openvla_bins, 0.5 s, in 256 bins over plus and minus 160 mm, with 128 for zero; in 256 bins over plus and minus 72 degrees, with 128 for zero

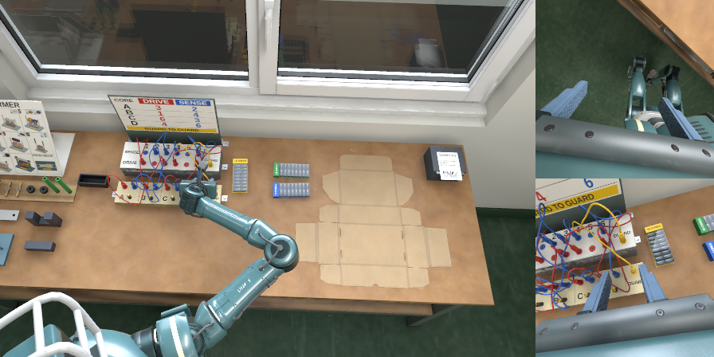R -211 11 1405, 2 -24 97, 100 4 -1, 43. L -724 382 1008, -1 45 89, 94 -30 16, 110. Base. Camera 2196, 1 -45 -89

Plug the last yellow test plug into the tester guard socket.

126 194 70 105 126 128 140 128 128 128 128 128 128 255 128 128 128
